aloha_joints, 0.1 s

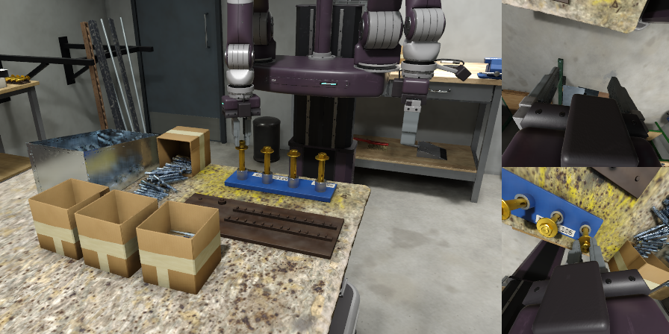R joints -14 20 36 112 -1 11 -22, 348 -119 131, 1 0 -100, 59 -80 1, 18. L joints 19 13 31 103 0 32 -109, 388 305 215, 0 0 -100, -100 0 0, 94. Torso joints 910. Base. Camera 1328 311 509, -85 -35 -39, -37 93 -2
[0.340, 0.225, 0.547, 1.799, 0.003, 0.566, -1.909, 1.00, -0.241, 0.350, 0.628, 1.961, -0.020, 0.196, -0.377, 0.20, 0.910, 0.000, 0.000, 0.000]

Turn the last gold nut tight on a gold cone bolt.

[0.340, 0.226, 0.547, 1.799, 0.003, 0.568, -1.908, 1.00, -0.235, 0.353, 0.633, 1.957, -0.003, 0.188, 0.079, 0.11, 0.910, 0.000, 0.000, 0.000]
